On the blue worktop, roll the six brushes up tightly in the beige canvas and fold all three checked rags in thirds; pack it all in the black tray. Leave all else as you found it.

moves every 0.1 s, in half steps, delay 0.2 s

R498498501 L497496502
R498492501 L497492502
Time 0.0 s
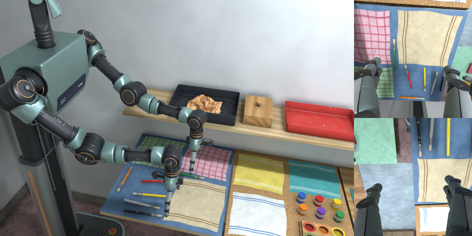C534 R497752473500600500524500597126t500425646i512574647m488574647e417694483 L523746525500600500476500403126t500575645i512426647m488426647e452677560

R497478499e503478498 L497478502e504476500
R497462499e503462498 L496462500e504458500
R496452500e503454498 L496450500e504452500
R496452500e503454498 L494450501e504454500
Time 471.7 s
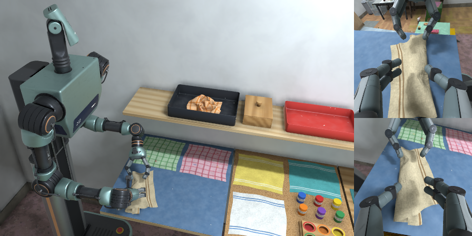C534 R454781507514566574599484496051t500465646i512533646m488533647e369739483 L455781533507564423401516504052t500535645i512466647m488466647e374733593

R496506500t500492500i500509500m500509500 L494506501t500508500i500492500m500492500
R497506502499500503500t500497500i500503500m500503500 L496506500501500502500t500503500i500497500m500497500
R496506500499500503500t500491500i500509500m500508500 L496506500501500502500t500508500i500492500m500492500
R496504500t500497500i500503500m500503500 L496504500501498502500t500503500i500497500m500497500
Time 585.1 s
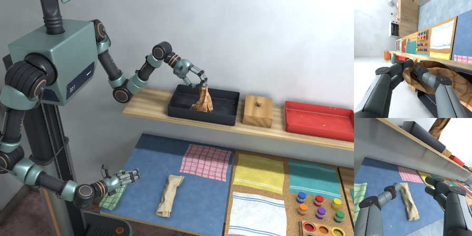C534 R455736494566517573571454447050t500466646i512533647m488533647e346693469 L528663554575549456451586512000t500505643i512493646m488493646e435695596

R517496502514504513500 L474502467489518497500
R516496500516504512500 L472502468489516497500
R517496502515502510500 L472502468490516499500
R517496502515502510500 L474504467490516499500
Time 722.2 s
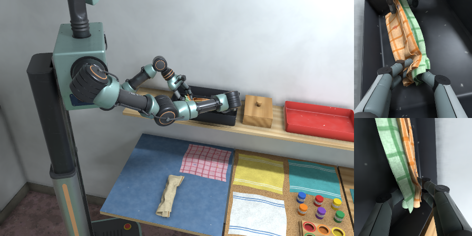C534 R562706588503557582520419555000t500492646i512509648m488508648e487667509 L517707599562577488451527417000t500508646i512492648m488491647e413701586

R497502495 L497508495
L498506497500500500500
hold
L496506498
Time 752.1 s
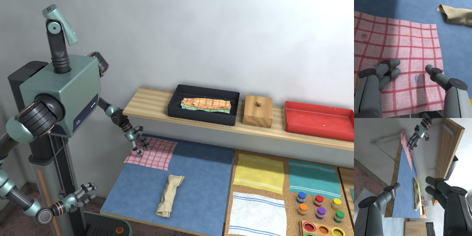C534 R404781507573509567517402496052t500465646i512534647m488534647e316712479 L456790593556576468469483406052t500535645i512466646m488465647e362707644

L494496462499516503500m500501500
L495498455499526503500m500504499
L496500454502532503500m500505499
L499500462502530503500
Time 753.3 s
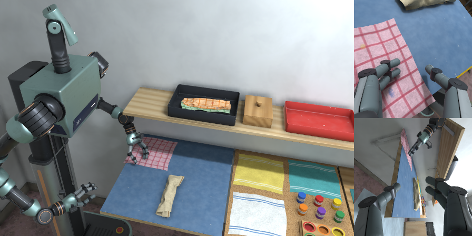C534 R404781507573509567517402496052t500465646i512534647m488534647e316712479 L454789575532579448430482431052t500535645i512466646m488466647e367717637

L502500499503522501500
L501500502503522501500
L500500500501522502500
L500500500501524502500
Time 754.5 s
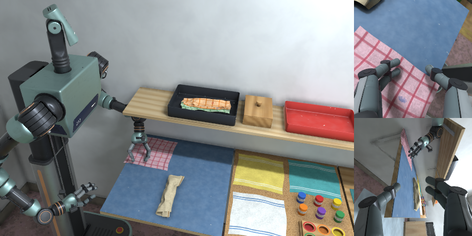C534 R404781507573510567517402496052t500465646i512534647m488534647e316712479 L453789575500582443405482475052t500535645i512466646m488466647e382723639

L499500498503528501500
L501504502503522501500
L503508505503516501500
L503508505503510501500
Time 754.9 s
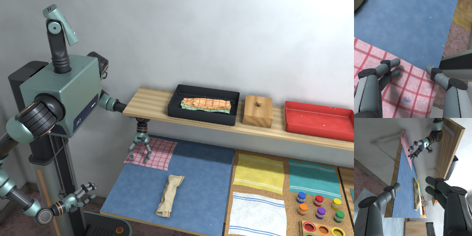C534 R404781507573510567517402496052t500465646i512534647m488534647e316712479 L452789575489583445402482492052t500535645i512466646m488466647e386727636

L501508502501506502500
L496508498
L494508494498500501500
L491506484496498500500m500497501
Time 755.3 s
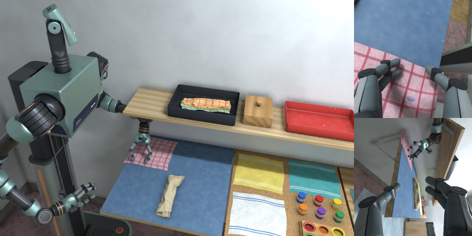C534 R404781507573509567517402496052t500465646i512534647m488534647e316712479 L453790575487583447401483498051t500535645i512466646m488468646e388728635

L489506477494498501500
L487506470492498502500m500496501
L486506464490498503500m500496502
L483506459489498504500m500495502
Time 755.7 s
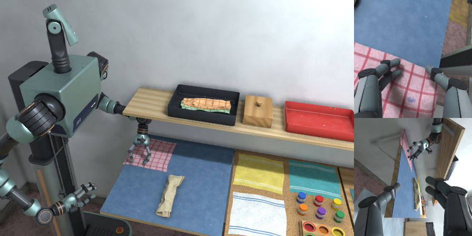C534 R404781507573509567517402496052t500465646i512534647m488534647e316712479 L451790571488581443401484498051t500535645i512466646m488468646e385729632

L482506453488498503500
L480506449485496502500m500495502
L479506448485496502500
L477506444483498503500m500495502
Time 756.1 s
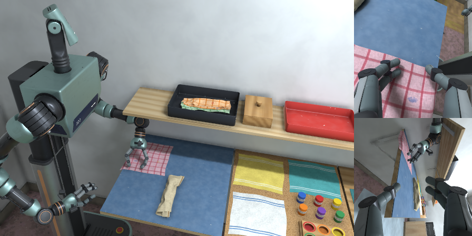C534 R404781507573509567517402496052t500465646i512534647m488534647e316712479 L448790562489576436401484498051t500535645i512466646m488467646e381731624

L479508443484498505500m500495502
L480508445486496504500
L477508444486496504500
L478508446486498504500
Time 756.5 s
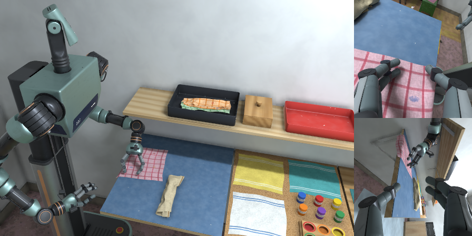C534 R404781507573509567517402496052t500465646i512534647m488534647e316712479 L444790550490568427401484498052t500535645i512466646m488466647e375732613

L480508449486498504500
L482508453486498504500
L481508455488498503500m500497501
L484508461490498503500
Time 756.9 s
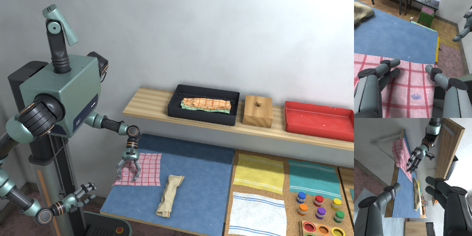C534 R404781507573509567517402496052t500465646i512534647m488534647e316712479 L440790539492560420401484498052t500535645i512466646m488465647e371732603

L484506465490498503500m500498501
L488506472493498504500
L491506477495498503500
L494506485m500499500
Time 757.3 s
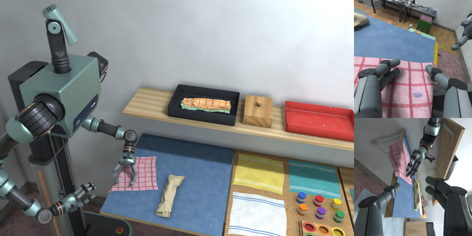C534 R404781507573509567517402496052t500465646i512534647m488534647e316712479 L437790532493554416401484498052t500535645i512466646m488465647e369731597

L495506491498500504500
Lm500499500
hold
hold
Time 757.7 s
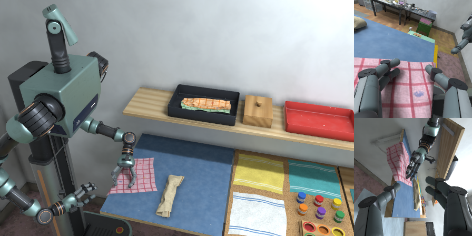C534 R404781507573509567517402496052t500465646i512534647m488534647e316712479 L436790529493552415401484498052t500535645i512466646m488465647e368731595

Lm500500501
R504498500501500506500 L498500501
R509498499504498519500 L499492505
R512498500507496528500 L500486512m500501500
R513496502508496530500 L503484521503500501500
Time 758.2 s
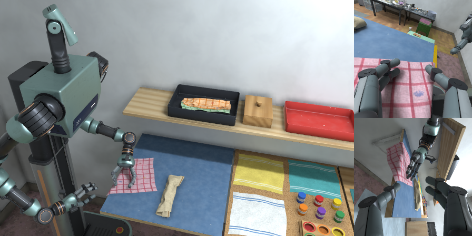C534 R405781507572513568523403494052t500465646i512534647m488534647e315711478 L436789530493552415402483498052t500535645i512466646m488464648e368731595

R515496505508496530500 L507486535507502500500m500501499
R517498506507496533500 L508486549509504499500
R518498508507496533500 L506488559511504498500
R518496511507494533500 L507490563513506499500
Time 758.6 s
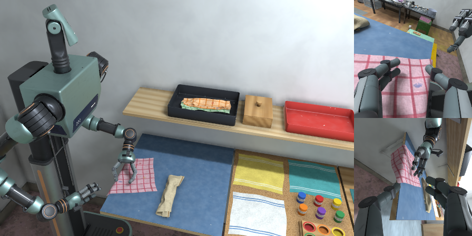C534 R408781508565525571545411490052t500465646i512534647m488534647e315710476 L437786537491556418401483499052t500535645i512466646m488466647e368731602

R518498511507494533500 L506492559513506499500
R518498508507496533500 L505494553511504498500
R521498509507496533500 L502496547509504499500
R524500514508494534500 L501500541509504499500
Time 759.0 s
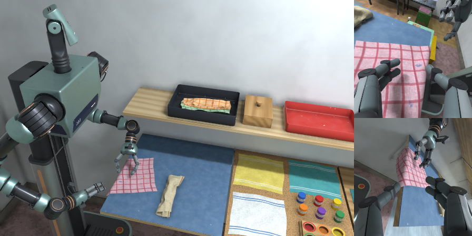C534 R411781510555536575566426488052t500465646i512534647m488534647e317712476 L438785550489563423401484501052t500535645i512466646m488466647e371729617

R522504515507496533500 L500502532508502498500
R520504514506496527500 L501504525
R515504514505496520500 L499504519504502500500
R515504514505496520500 L498504517504502500500
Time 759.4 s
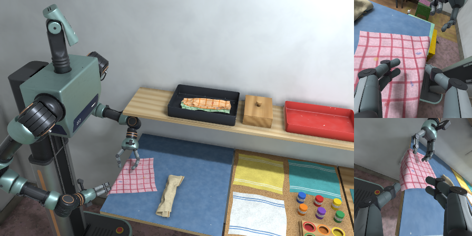C534 R416782513543543579581443487052t500465646i512534647m488534647e322718478 L438785557488567427401485502052t500535645i512466646m488466647e372727626

R515506514505496520500 L500504516
R517506513504496519500 L499504514502500499500
R517508513504496519500 L498504513503500498500
R515508514505496520500 L498504513504502500500
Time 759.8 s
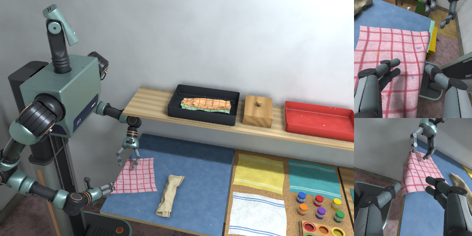C534 R419783516534546582589456488052t500465646i512534647m488534647e328723482 L438786561488569429401485502052t500535645i512466646m488466647e373725630

R519508517504496523500 L500506512
R524512521504496528500 L500508512502500499500
R525516523504496530500 L501508509502500499500
R521516520504496528500 L499508503
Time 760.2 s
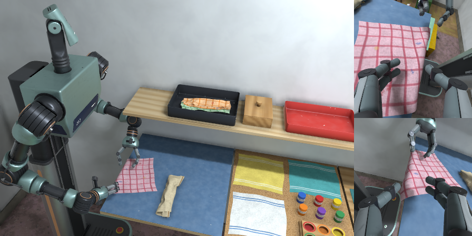C534 R423785520524549584596473489052t500465646i512534647m488534647e337729488 L437788564488571430401486503052t500535645i512466646m488466647e374724632

R515514514504498523500 L500506500
R512514509502500520500 L499506498
R507512505500500516500 L499506498
R505512504501500513500 L499506498
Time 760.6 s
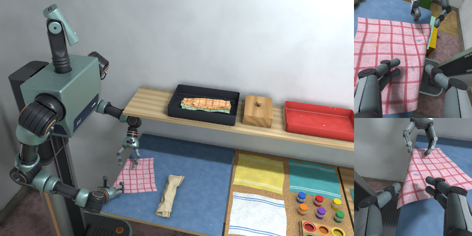C534 R427789524513550586599491490052t500465646i512534647m488534647e346733492 L438789564487571431401485503052t500535645i512466646m488466647e374725631

R504512502502500511500 L500504500
R503510501501500506500 L500506500
R499506498 L498506501
hold
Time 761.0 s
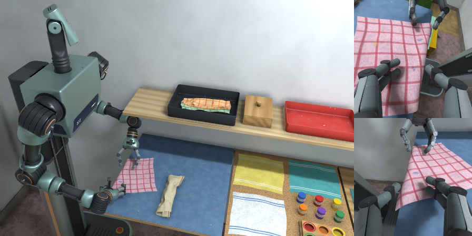C534 R428791525509550586599499490052t500465646i512534647m488534647e350734492 L438790564488571431401486503051t500535645i512466646m488467646e374725631

Lm500498501
hold
R499502498499500503500
Rm500499500 Lm500498501
hold
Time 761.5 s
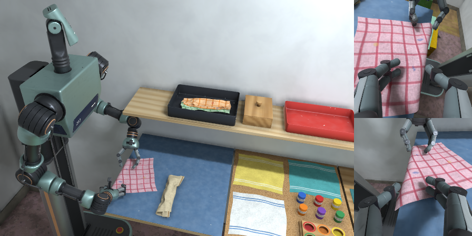C534 R427791524509550586599499490052t500465646i512534647m488534647e350734492 L438790564488571430401487503051t500535645i512466646m488467646e374725631

L497506499m500497501
R496504498 L499506498m500497502
R494504494498502501500 L499506494
R490502490 L500506488499500503500m500496502
R488502486498502501500m500499499 L503506482498500504500m500495502
R487502485498504501500 L505506476497500502500m500494502
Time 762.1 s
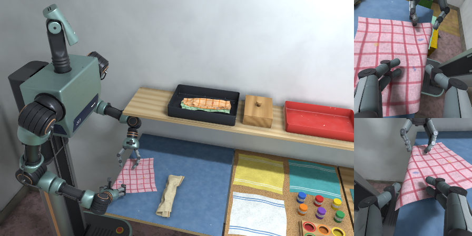C534 R427791524510550586599499489052t500465646i512534647m488535647e349734491 L438790564489571431401487503050t500535645i512466646m488469646e374726629

R484502484497504502500 L506506474497500502500m500492502
R483502482497504502500m500499500 L507504473497500502500
R482502481498504501500 L508504470495500503500m500491502
R482502481498506501500 L509506467495500503500m500490502
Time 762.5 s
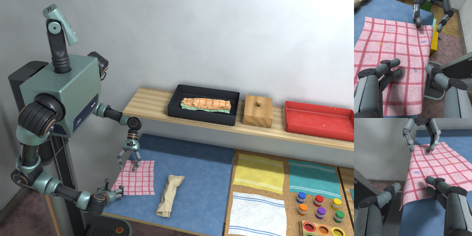C534 R424792521511552585599499487052t500465646i512534647m488535646e345733488 L439790559489569429401487503050t500535645i512466646m488470646e374728624

R480502482497506502500 L510506469497500502500
R481502483 L509506467497500502500m500490502
R484502484498504501500m500498501 L507506468495500503500m500489501
R487502485498504501500 L506506471
